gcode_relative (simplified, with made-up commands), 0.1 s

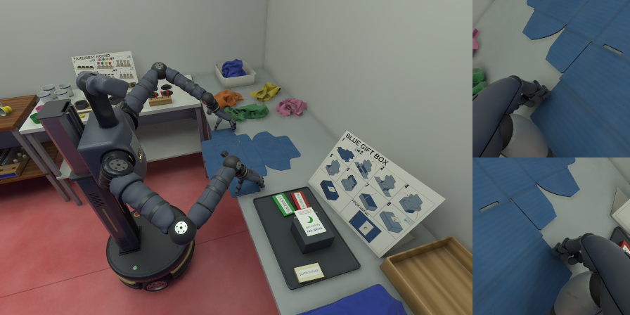R 586 -232 19, -8 -2 -100, 96 25 -8, 96, tips 15 -12 123, 21 105 124, 5 106 125, -13 107 122, -28 104 102. L 589 265 19, -8 2 -100, -96 26 8, 96, tips 15 12 123, 21 -106 124, 4 -106 125, -13 -107 122, -28 -104 102. Base. Camera 346 -945 867, 19 73 -66, 96 -27 -2

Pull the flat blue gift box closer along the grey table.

T1 G91 G1 X-4.2 Y-0.3 Z0.1 A-0.1 B-0.1 C-0.2 S96.0
T2 G91 G1 X-3.0 Y-0.1 Z0.0
T2 M100 (middle) 1.0 1.0 -0.2
